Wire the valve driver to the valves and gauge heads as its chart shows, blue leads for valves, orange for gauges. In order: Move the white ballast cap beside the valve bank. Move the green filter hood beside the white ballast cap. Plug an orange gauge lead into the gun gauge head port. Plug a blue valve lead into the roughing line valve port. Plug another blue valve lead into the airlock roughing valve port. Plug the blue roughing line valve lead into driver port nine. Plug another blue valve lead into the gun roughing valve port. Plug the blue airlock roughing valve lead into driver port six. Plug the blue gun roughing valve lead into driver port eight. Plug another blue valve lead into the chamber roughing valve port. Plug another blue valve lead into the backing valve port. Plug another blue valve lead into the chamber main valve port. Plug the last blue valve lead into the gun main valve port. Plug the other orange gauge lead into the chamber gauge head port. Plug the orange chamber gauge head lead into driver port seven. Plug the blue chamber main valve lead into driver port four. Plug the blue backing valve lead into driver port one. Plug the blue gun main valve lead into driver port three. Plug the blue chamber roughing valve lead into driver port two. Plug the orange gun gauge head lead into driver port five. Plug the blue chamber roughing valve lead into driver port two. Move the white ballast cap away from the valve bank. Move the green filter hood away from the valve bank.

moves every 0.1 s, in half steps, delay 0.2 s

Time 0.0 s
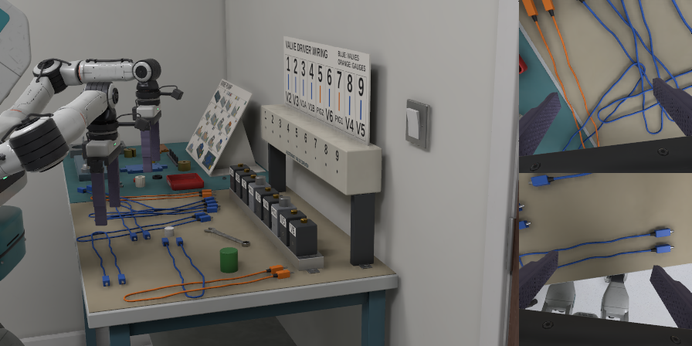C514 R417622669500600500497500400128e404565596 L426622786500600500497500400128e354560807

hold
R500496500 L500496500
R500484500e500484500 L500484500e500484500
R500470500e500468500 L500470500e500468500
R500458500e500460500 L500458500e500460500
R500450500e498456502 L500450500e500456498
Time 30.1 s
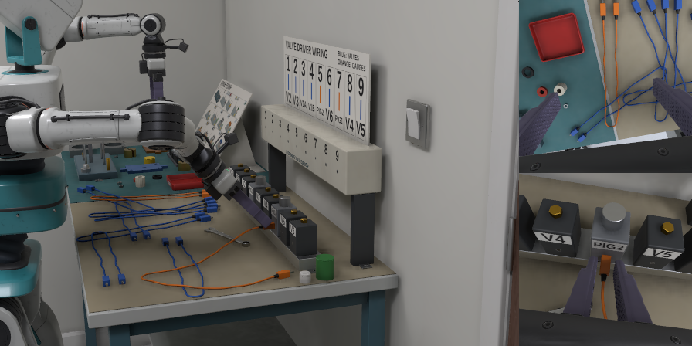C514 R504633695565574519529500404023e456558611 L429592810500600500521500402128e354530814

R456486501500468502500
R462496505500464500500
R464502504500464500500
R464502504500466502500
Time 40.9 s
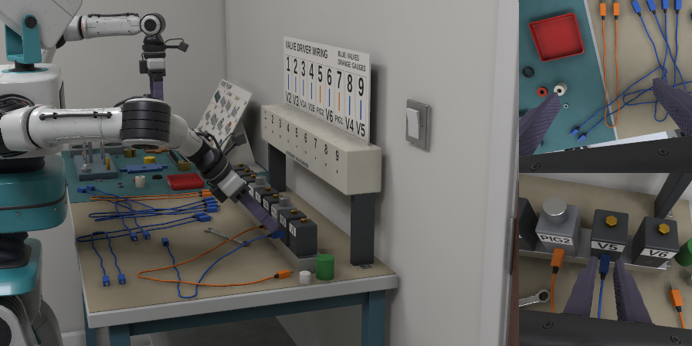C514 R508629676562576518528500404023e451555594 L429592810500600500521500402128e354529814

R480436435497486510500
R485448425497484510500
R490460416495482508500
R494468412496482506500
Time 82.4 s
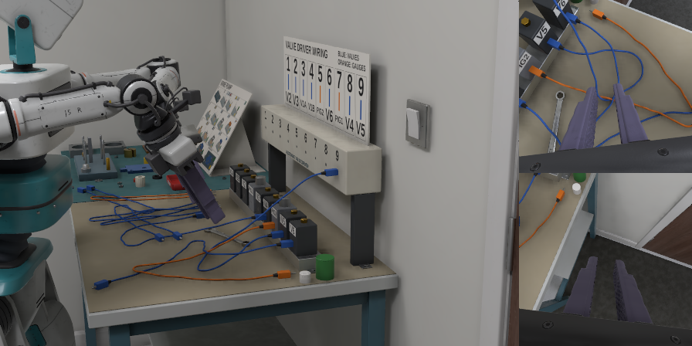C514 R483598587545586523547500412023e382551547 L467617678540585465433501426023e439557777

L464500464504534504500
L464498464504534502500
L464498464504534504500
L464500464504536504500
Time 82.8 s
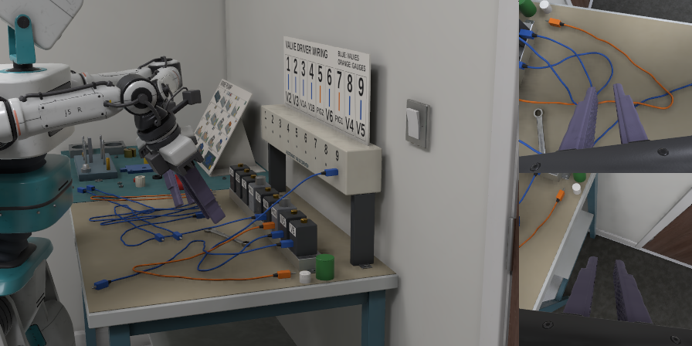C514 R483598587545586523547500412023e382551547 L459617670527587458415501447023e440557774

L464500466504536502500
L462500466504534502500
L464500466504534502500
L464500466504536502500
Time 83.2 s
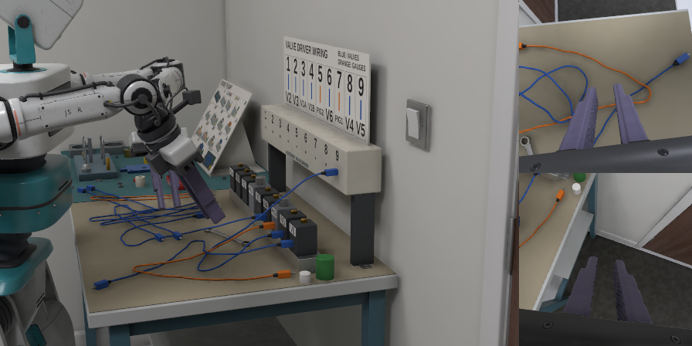C514 R483598587545586523547500412023e382551547 L450617663513589456404500472023e443557767

L464498466504536502500e510494465
L464498466504534500500
L464498466504534500500
L464500468504534500500
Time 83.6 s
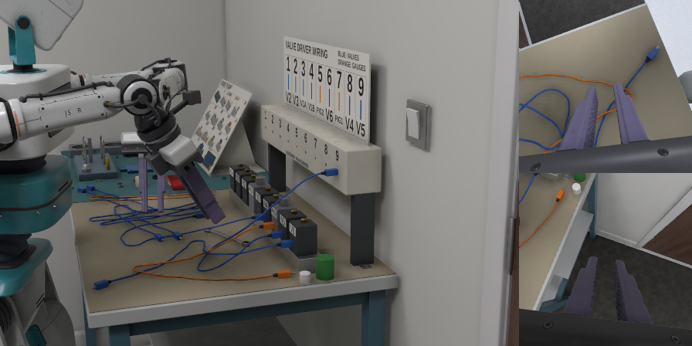C514 R483598587545586523547500412023e382551547 L441617654499591458400500503023e445557759

L464500470504534500500
L464500468504536500500
L464500468506536500500
L464500468504534498500
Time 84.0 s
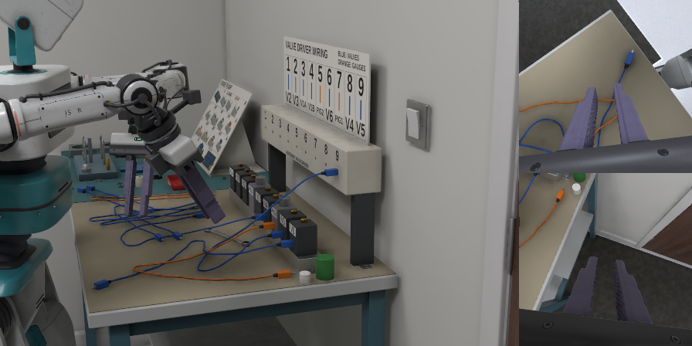C514 R483598587545586523547500412023e382551547 L434617648490592462404500527023e447558749

L464500468504534498500
L466506468504534498500
L466520468504532498500
L472554474502524498500e497520456
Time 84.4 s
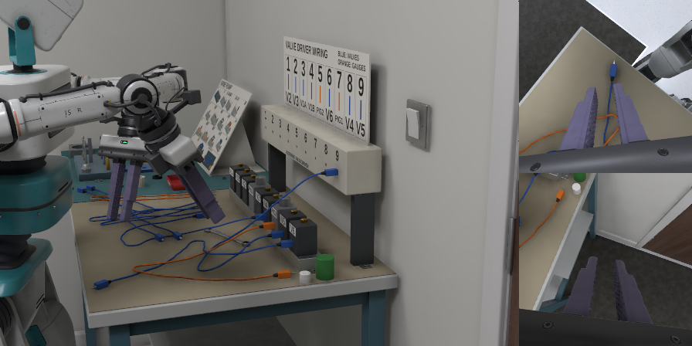C514 R483598587545586523547500412023e382551547 L426617641482593469414500552023e447559736

L483586481502512498500
L489590489500504500500
L493578492
L496554494
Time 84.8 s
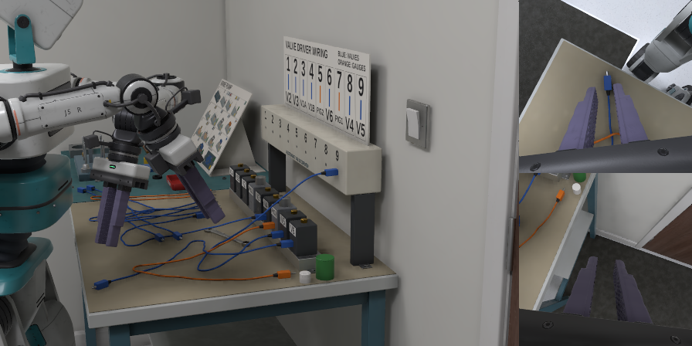C514 R483598587544586523547500412023e382551547 L421633637479594474421500562023e446566729

L498530496
L500512498
L500504500
hold
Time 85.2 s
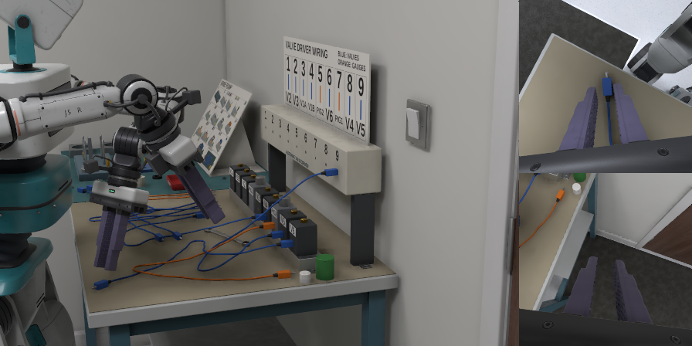C514 R483598587545586523547500412023e382551547 L420641636479594473421500562023e446571728

hold
L494518496500508500500
L489536493500516500500
L491536493500512500500
L496528496500506500500e497506492
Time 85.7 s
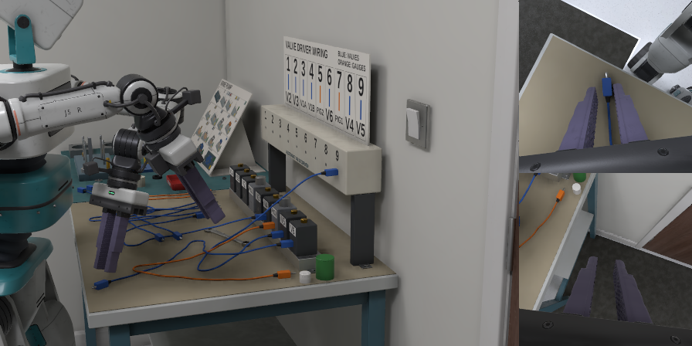C514 R483598587545586523547500412023e382551547 L419644635478594474424500565023e445574726

L498516498e500498498
L500506500e500500500
Le500502502
hold
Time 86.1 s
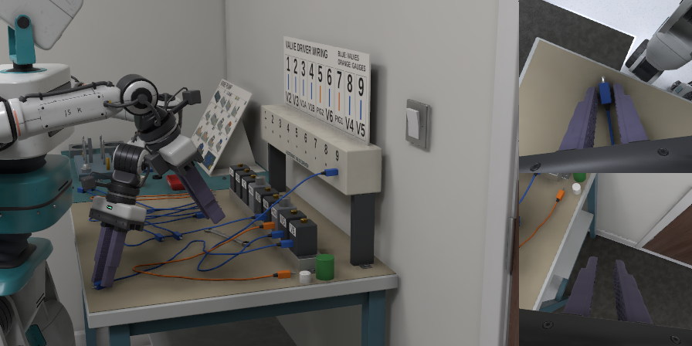C514 R483598587545586523547500412023e382551547 L418649635476594475427500568023e445575725

hold
L502500500500500500477
hold
hold
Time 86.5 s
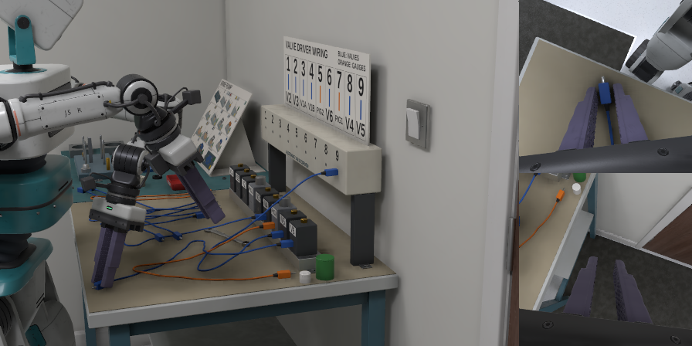C514 R483598587545586523547500412023e382551547 L419649635476594475427500568023e445575725

hold
hold
hold
hold
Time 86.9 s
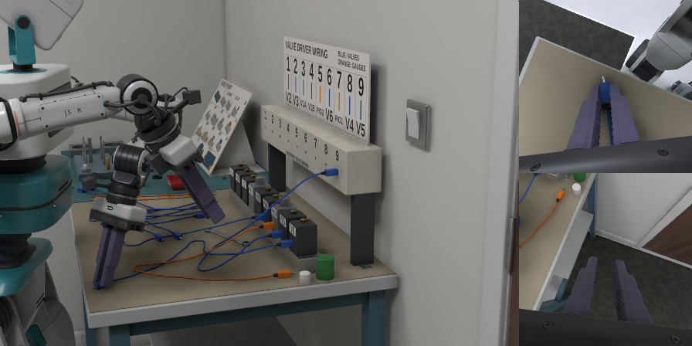C514 R483598587545586523547500412023e382551547 L419650635476594475427500568013e445575725

hold
L500488500500492500500
L500476498500482500500
L502464498500474498500
L502454498500468500500
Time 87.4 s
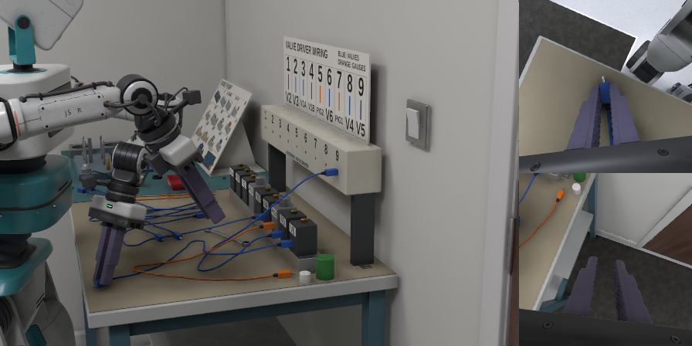C514 R483598587545586523547500412023e382551547 L419647634478594474422500563013e445573726

L502448498500466500500
L504450500502466500500
L504450500500464500500
L504450500500464502500
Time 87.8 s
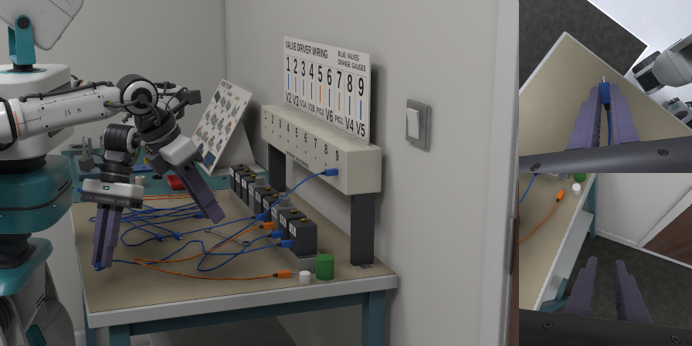C514 R483598587545586523547500412023e382551547 L419636634487594469409500541013e446566728

L504450498500464502500
L502452498502464500500e498454498
L502452500502466500500
L504452502500466500500
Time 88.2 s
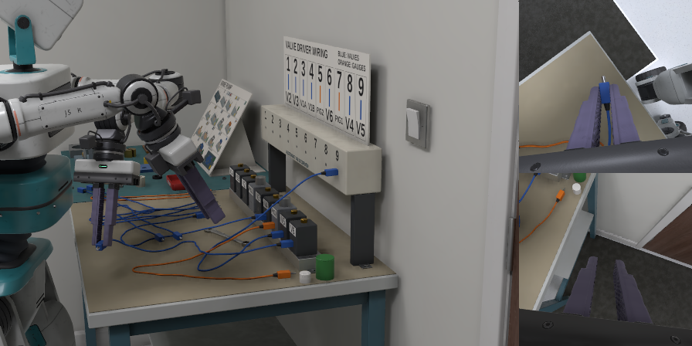C514 R483598587545586523547500412023e382551547 L420623634497594467401500510013e446557728

L508454505500464500500
L519458513500464500500
L534466526500466500500
L549478541502466500500
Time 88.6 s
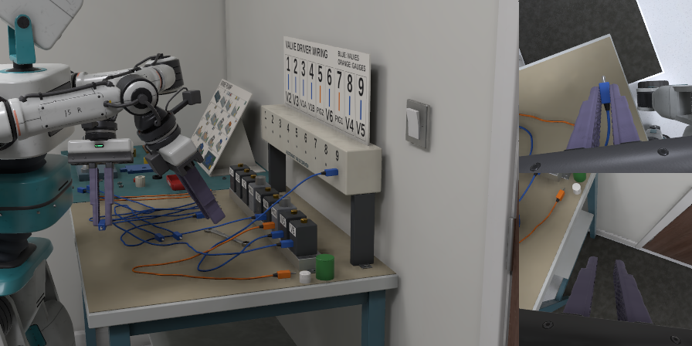C514 R483598587545586523547500412023e382551547 L422614635505594466401500486013e445549728

L560484552500464502500
L566486558500464500500
L570488559502464500500
L568488562502464500500e495486552
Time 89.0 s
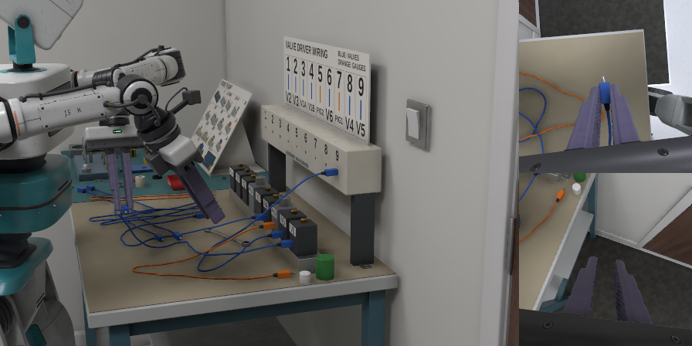C514 R483598587545586524547500412023e382551547 L435610646513594469409500460013e445546740

L568488562502464500500e493486553
L568488560502466500500e493490549
L568488560500466500500e491492545
L566488562500464500500
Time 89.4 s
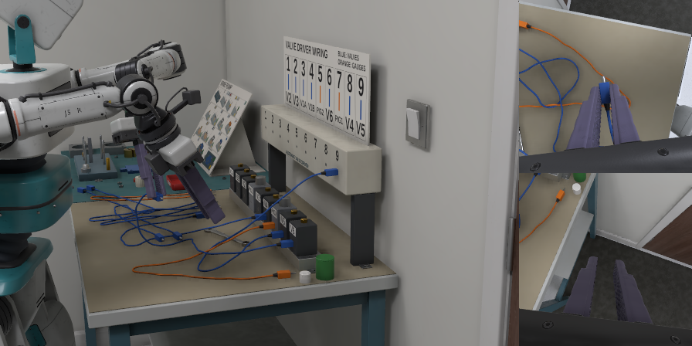C514 R483598587545586524547500412023e382551547 L451607659521594474423500436013e444544751

L566488562502464500500
L568488560502464500500
L568488560500464500500
L566488562500464500500
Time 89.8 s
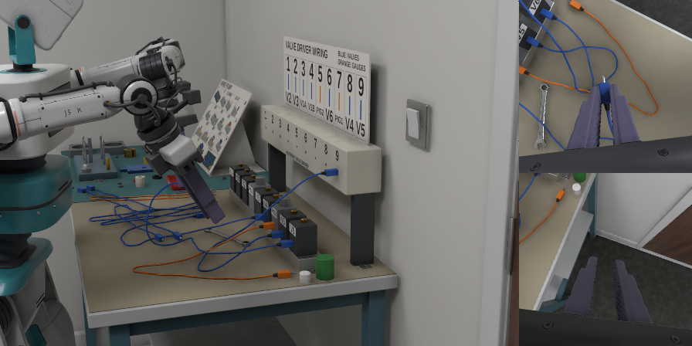C514 R483598587545586523547500412023e382551547 L466605673527595481444500417013e442543760

L566488564502464500500
L566488562502464498500e491490519
L566488560502464498500e493490514
L566486560500466500500e495494510
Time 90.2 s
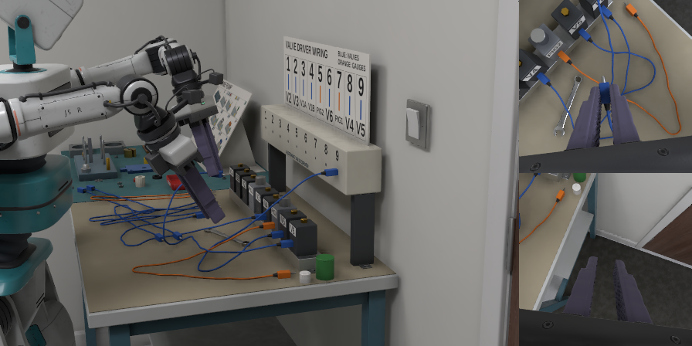C514 R483598587545586523547500412023e382551547 L481602687531595490469500405013e441542766

L564488562500466500500
L564488562502464498500
L566486562502464498500
L566488562500464500500
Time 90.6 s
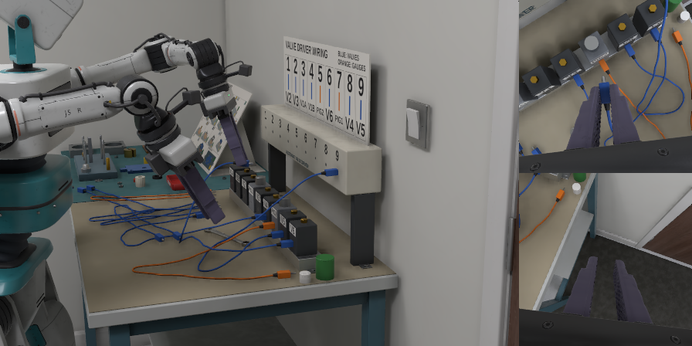C514 R483598587545586523547500412023e382551547 L496599700532595499496500400013e440542767

L570492561500466500500
L574494559502468498500
L573502547502478498500
L566512532500490498500e512510469
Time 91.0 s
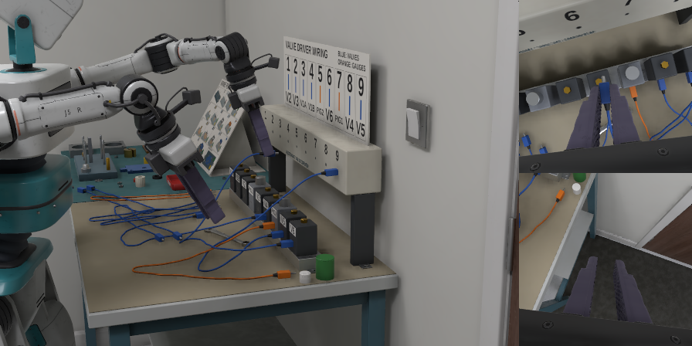C514 R483598587545586523547500412023e382551547 L514597715531595508525500403013e441542764

L549514519500496498500e508504473
L531508510e503502484
L514502503e502504494
hold
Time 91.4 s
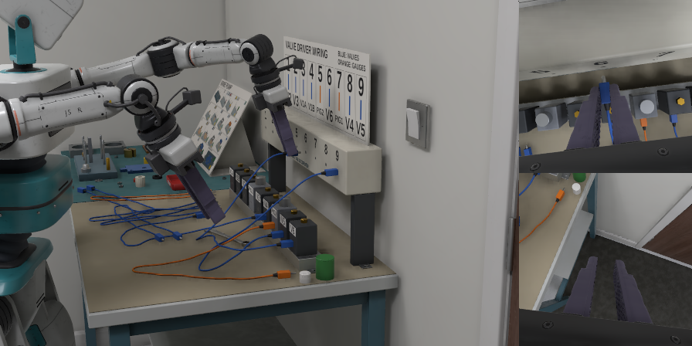C514 R483598587545586523547500412023e382551547 L524599719531595509528500404013e443544758

hold
hold
L504502500500500498500
L508504499502500496500
L510504501
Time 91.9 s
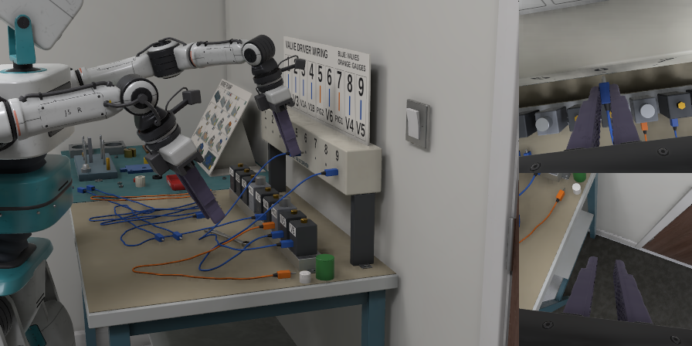C514 R483598587545586523547500412023e382551547 L524599719531595509528500404013e443544758

L510500501
L512500503
L514502505
L516504505
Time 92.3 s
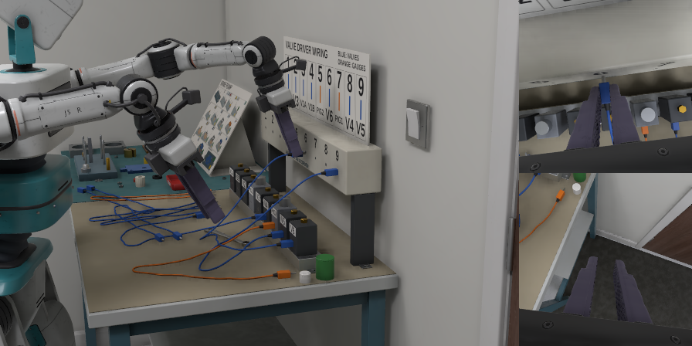C514 R482598587545586523547500412023e382551547 L526599719532594510528501404013e444545756

L520504507
L522504507
L524504506500500496500
L518504505
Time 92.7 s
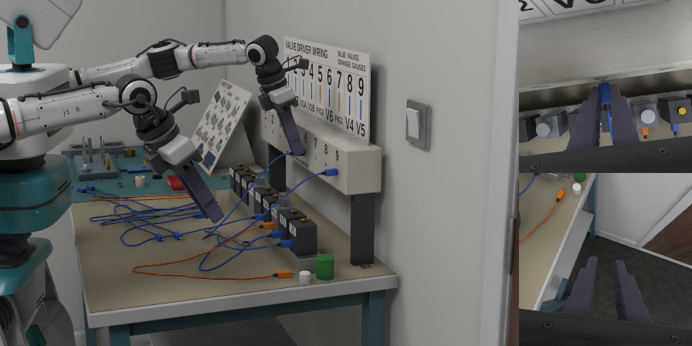C514 R482598587545586523547500412023e382551547 L527599719531594510528501404013e444545754

hold
hold
L508504501
L500504500500500494510
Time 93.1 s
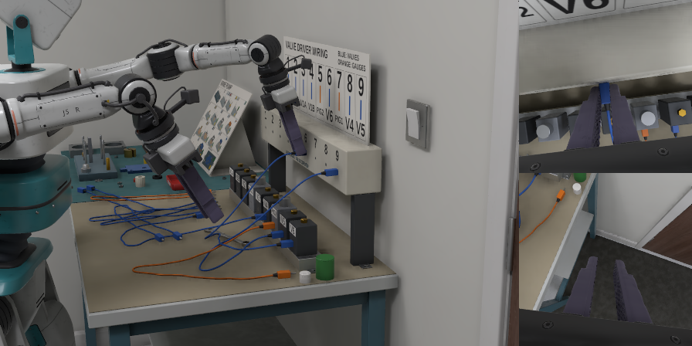C514 R482598587545586523547500412023e382551547 L528599720531595509527501404013e444546753

L498504500
hold
hold
L496500498
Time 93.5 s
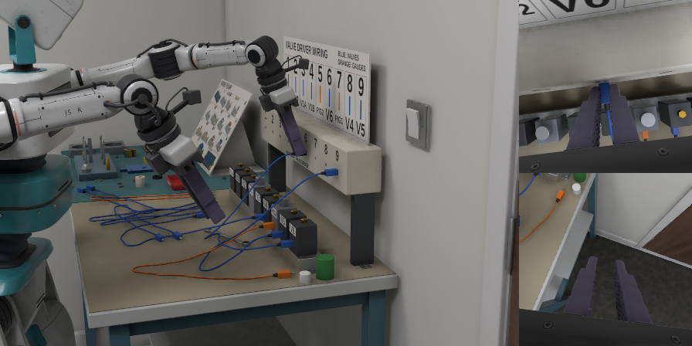C514 R483598587545586523547500412023e382551547 L527600720533594509527500404023e444545756

L480490493
L459480493
L434480500500496500500
L417486516500492500500e474478564
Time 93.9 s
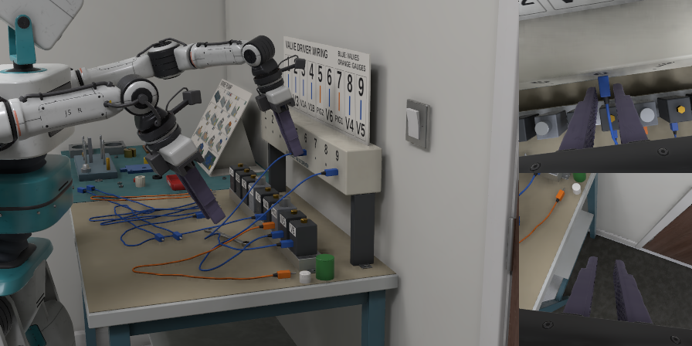C514 R483598587545586524547500412023e382551547 L523598718534594509527500404023e443544760

L414498534500488500500e467482572
L415510550500486500500
L417518556500484502500
L418518558502484502500
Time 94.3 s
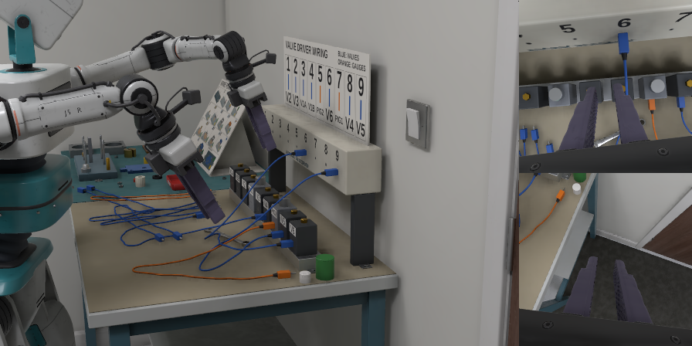C514 R483598587545586524547500412023e382551547 L504597725535593512535499406023e436541777

L420520557502484500500
L420524557502484500500e454506559
L425536555502486500500e454510555
L433548551502490498500
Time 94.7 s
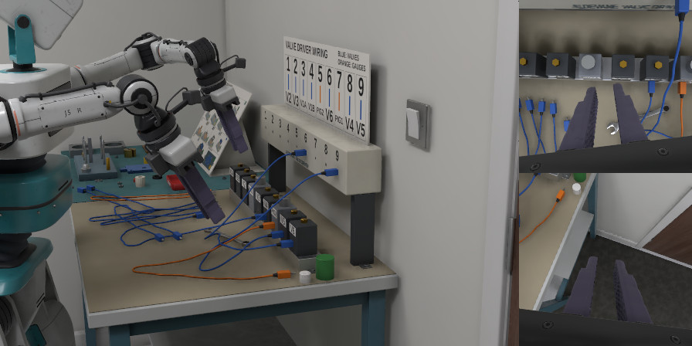C514 R483598587545586524547500412023e382551547 L486601738534592517546500411023e426543792

L443566544504494498500
L452576537504496496500
L456580533506498496500
L458582531506500494500
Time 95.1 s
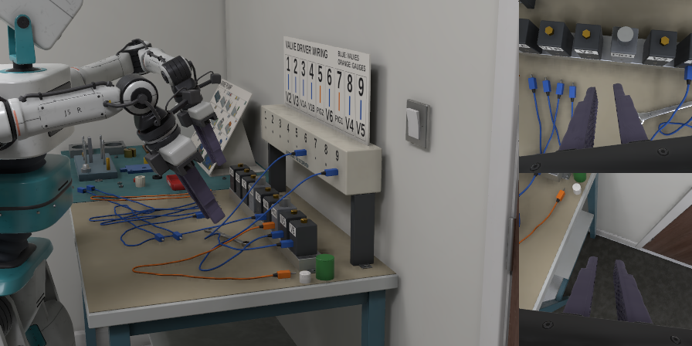C514 R483598587545586524547500412023e382551547 L474615748537591521551499414023e417549802

L457580523509500485500
L459576513513500479500e504534500
L464560504515500479500
L472544498513500481500
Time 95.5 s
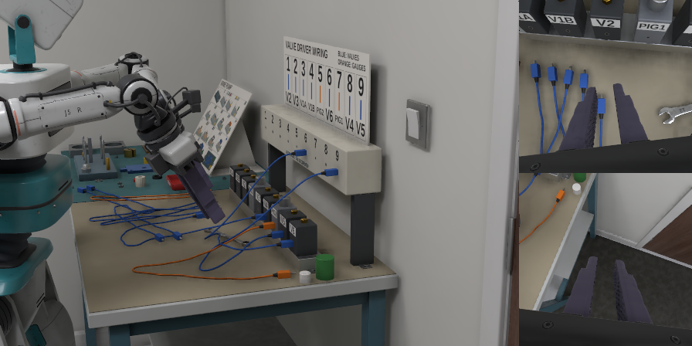C514 R483598587545586523547500412023e382551547 L463635754548583528551500414023e414558806

L482528497507500486500
L490516499503500492500
hold
L500502500502500500500
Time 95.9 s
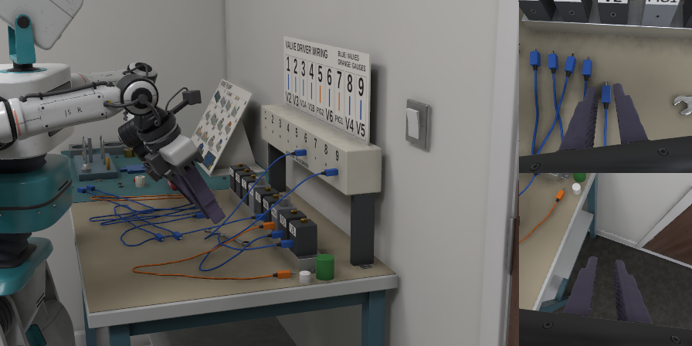C514 R483598587545586523547500412023e382551547 L460640753555577532551499414023e419564803

hold
hold
L504508504500508500500
L508514505500514500500
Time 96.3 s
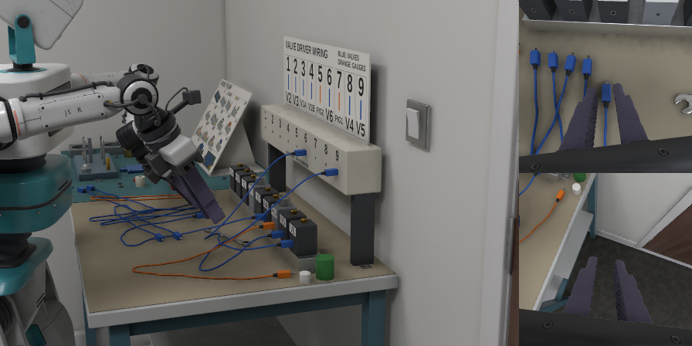C514 R483598587545586523547500412023e382551547 L460641753556576532550500413023e419564802

L511520507500516500500
L511526507498516502500
L506528506498510500500
L502524502500504500500
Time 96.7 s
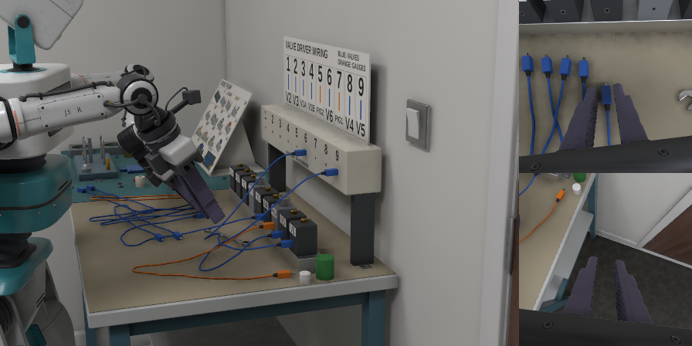C514 R483598587545586523547500412023e382551547 L462645755558577526541500409023e413565806

L502516500500502500500e496514502
L502508500e492514505
hold
hold
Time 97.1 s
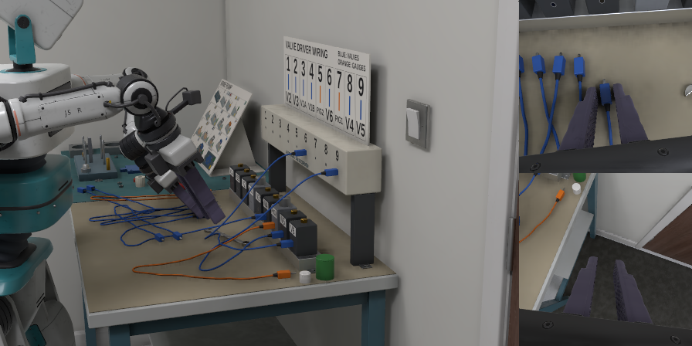C514 R483598587545586523547500412023e382551547 L462649755559577525539500408023e412568807

L500500500500500500477
hold
hold
hold
hold
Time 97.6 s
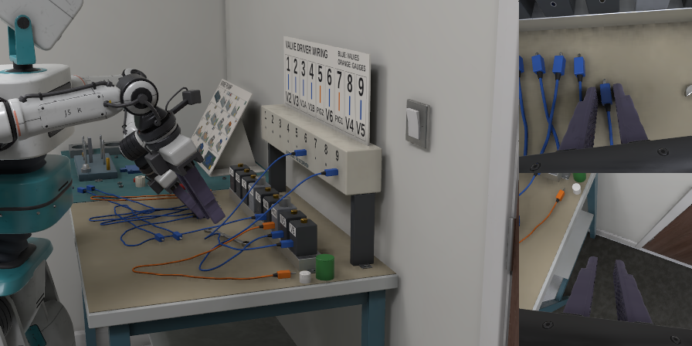C514 R483598587545586523547500412023e382551547 L462649755559577525539500408013e412568807

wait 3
L505478492498500506500
L515454483495500512500
L524432474493500516500
L532420466493500516500
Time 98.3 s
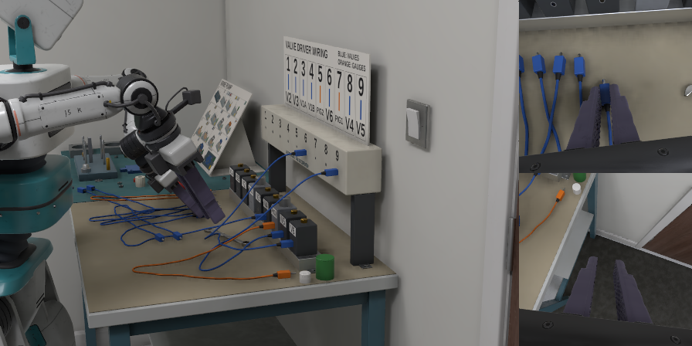C514 R483598587545586523547500412023e382551547 L463645754557579524539500408013e412565807

L541418453495504512500e534450474
L548424445e546450463
L554430442500506500500
L558434438502508496500
